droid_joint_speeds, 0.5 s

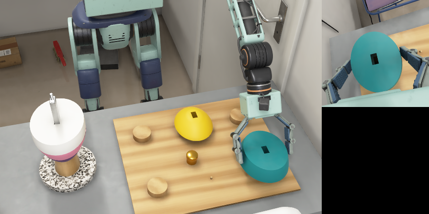R joints -52 77 -51 65 58 29 1, 747 290 73, 56 -1 -83, -2 -100 0, 131. Torso joints 430. Base. Camera 1441 -178 1065, -68 17 -71, 24 97 0

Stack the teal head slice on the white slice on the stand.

[0.05, -0.56, 0.10, 0.56, -0.05, -0.09, -0.46, 0.12, 0.000, 0.000, 0.000, 0.000]
